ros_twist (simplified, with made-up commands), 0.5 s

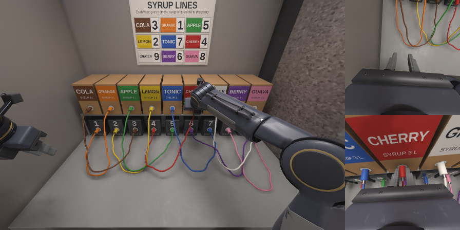R 650 -106 196, 76 0 -65, 0 -100 0, 17. L 341 387 218, 43 0 -90, 0 -100 0, 30. Base. Head 0 31. Camera 60 1 515, 86 0 -52, 0 -100 0

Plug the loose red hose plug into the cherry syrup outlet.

right_twist: {linear: {x: -0.004, y: -0.002, z: 0.001}, angular: {x: 0.00, y: 0.00, z: 0.00}}
right_gripper: {position: 0.030}
left_twist: {linear: {x: 0.001, y: 0.000, z: 0.000}, angular: {x: 0.00, y: 0.00, z: 0.00}}
left_gripper: {position: 0.030}
cmd_vel: {linear: {x: -0.001, y: 0.000}, angular: {z: 0.000}}
head: {pan: 0.00, tilt: 0.00}
